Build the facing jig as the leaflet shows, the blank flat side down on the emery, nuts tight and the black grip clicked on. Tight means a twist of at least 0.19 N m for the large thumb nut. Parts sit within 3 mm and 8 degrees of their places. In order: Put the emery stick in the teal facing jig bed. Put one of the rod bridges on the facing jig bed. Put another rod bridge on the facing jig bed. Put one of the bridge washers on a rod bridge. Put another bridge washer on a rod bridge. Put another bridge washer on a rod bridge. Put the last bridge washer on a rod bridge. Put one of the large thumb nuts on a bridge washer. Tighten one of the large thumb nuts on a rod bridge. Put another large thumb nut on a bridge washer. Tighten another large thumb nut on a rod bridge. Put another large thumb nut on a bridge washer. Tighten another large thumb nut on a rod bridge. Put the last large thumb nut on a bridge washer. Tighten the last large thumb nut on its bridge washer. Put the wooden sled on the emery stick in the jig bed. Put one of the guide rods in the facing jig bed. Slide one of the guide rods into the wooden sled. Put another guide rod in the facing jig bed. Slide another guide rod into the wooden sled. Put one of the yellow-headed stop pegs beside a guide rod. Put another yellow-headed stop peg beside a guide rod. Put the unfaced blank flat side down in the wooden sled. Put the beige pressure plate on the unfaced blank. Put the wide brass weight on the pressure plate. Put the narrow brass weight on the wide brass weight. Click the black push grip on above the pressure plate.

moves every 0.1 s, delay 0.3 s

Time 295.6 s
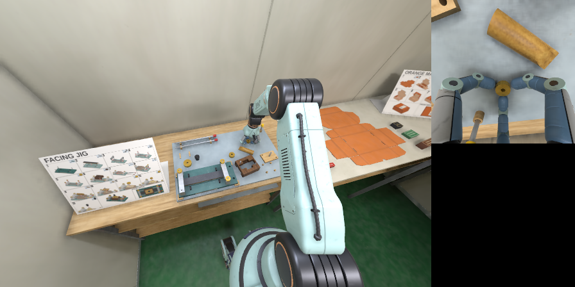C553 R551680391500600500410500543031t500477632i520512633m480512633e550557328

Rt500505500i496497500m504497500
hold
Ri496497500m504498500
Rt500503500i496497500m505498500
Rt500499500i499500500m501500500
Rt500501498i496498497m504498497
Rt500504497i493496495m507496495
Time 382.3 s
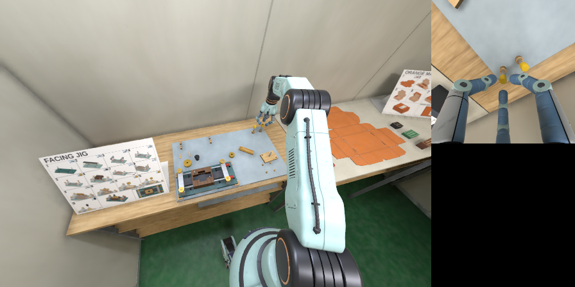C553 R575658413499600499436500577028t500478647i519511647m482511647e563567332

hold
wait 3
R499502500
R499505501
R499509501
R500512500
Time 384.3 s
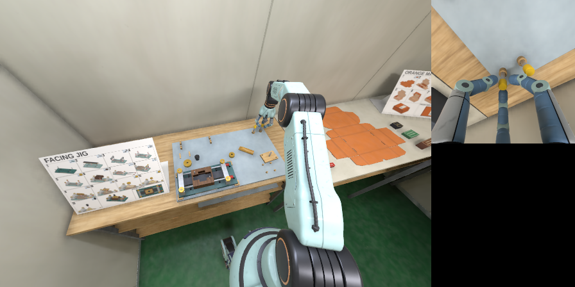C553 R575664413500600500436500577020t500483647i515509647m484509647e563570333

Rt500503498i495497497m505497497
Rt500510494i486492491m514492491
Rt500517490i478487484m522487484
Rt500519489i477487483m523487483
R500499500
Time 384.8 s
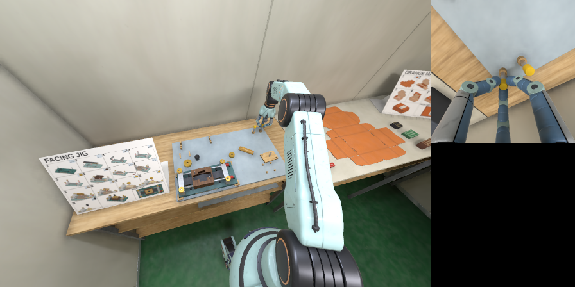C553 R575664413500600500436500577011t500487646i512507647m488506646e563570333

R500495500t500518490m522487485
R500491499
R497485496
R492481491500499500500
R484483480500497500500
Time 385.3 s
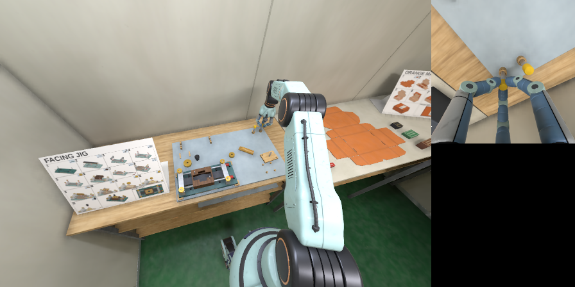C553 R575661413500600500436500577010t500487646i511506646m489506646e563569333

R476488470499496500500
R470491464499495500500
R468493461500494500500
R467495459500494500500
R467495459499494501500
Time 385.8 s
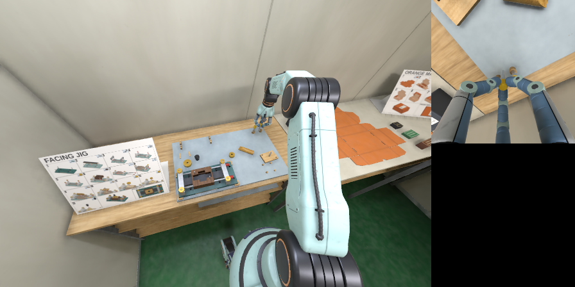C553 R565655401500600500432500573010t500487646i511506646m489506646e557551325

R468495460499495501500
R467495460499495500500
R467494459499494500500
R467494459499494500500
R467495460499495500500
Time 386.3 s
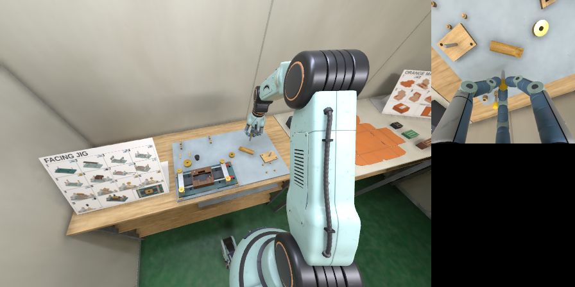C553 R546652377500600501423500564010t500487646i511506646m489506646e548534311

R467495460499495501500
R467495459499494501500
R469496461499494500500
R472501466499495500500
R478508474499497501500
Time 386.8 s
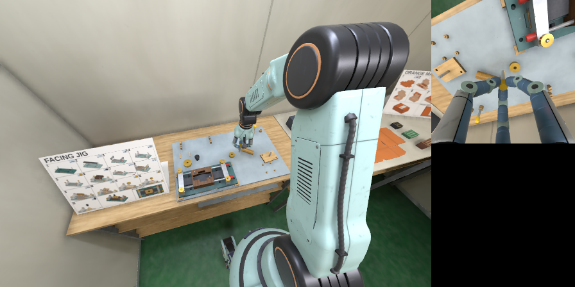C553 R530649356500600500418500557010t500487646i511506646m489506646e541523298

R487516485500498501500
R495521494
R499518498
R499511500
R500506500i478486484
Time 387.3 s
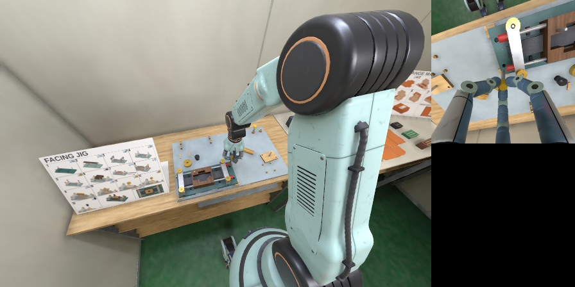C553 R520656344500600500414500552010t500487646i511506646m489506646e536522295

hold
hold
R500500500
hold
hold
hold
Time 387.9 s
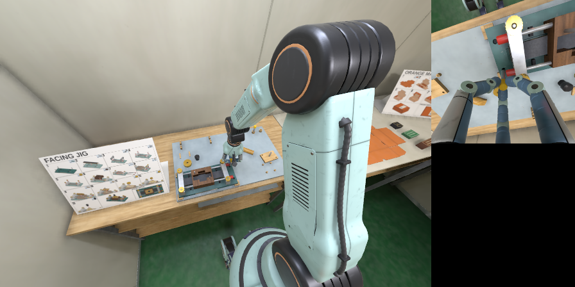C553 R520658344500600500414500552010t500487646i511506646m489506646e536524298

R500501500
R499502500
R499504500
R499505499
R499506499
R500505500
R500504500
R500502500
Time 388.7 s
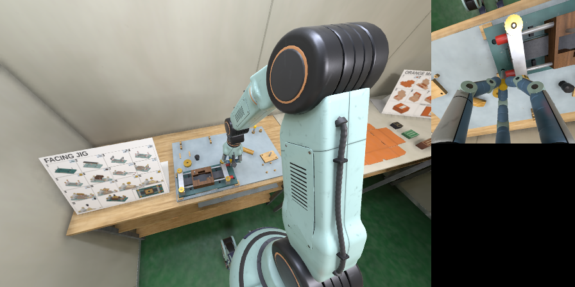C553 R520660344500600500414500552010t500487646i511506646m489506646e535525299

hold
hold
R500501500
R500502500
R500503500
R500504500
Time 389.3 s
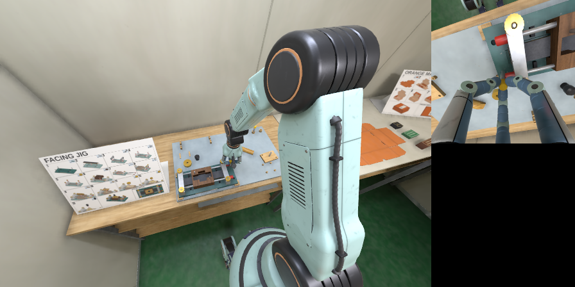C553 R519662344500600500414500552010t500487646i511506646m489506646e535525300

R500503500
R500502500
hold
R500501500
hold
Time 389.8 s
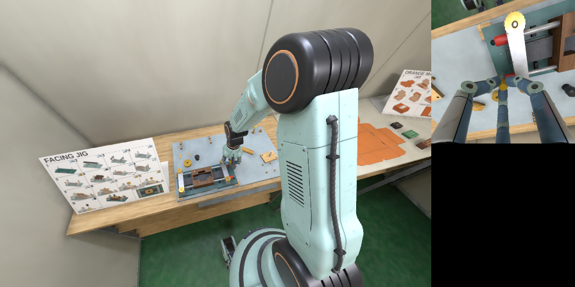C553 R519663344500600500414500552010t500487646i511506646m489506646e534526301

hold
Rt500514493i483489489m517490490
Rt500505498i494496497m506497497
Rt500499500i501500500m499500500
Rt500497500i503502500m497502500
Rt500495500i504502500m496502500
Rt500492500i507504500m494504500
Rt500494500i505503500
Rt500497500
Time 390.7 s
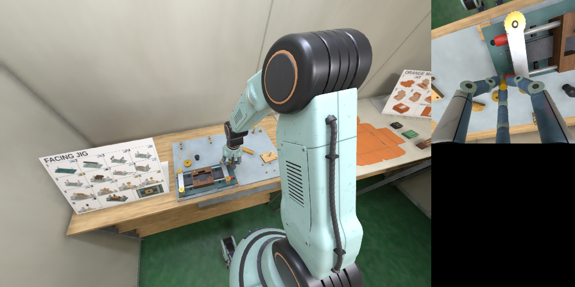C553 R519663344500600500414500552015t500484646i514508646m486507646e534526301

R500499500
R500496500
R501491501
R503485504
R506482509
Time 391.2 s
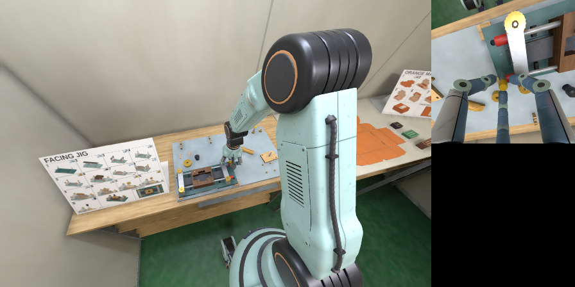C553 R519663344500600500414500552028t500478646i519511646m481511646e534526301

R513485520
R521492532
R526497540
R529500543
R529501543
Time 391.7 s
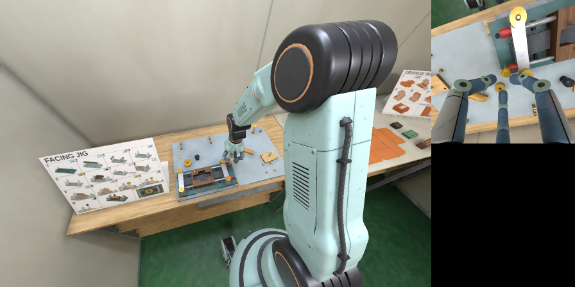C553 R524656351500600500414499552028t500478646i519511646m481511646e538525300

R528501543500500499500
R529501544
R529501544
R529501544
R528500543
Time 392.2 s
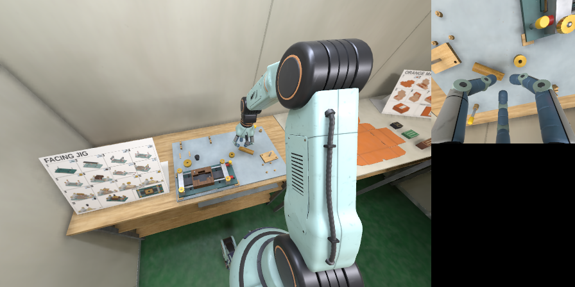C553 R539656374500600499414500552028t500478646i519511646m481511646e545535312

R529500544
R528501543
R525504538
R521505531
R513505520
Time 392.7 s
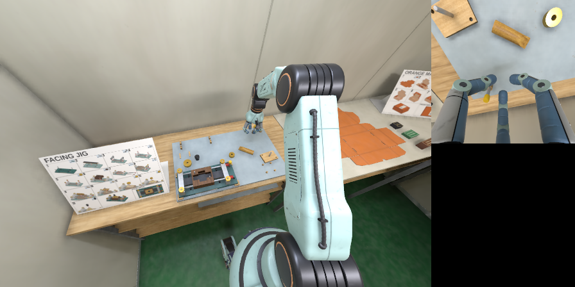C553 R556656400500600499414500552028t500478646i519511646m481511646e553551325

R507505510
R502503504
R500502502
R500500501
hold
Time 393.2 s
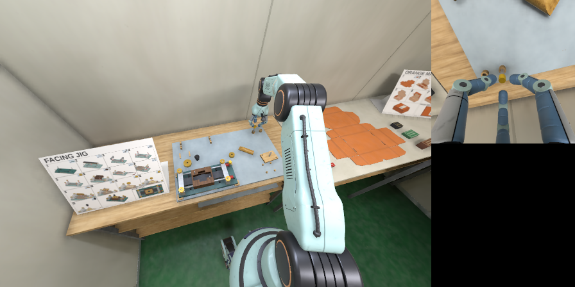C553 R563658410500600499414500552028t500478646i519511646m481511646e556562331

hold
hold
hold
R500502500
R500505500
R500509500
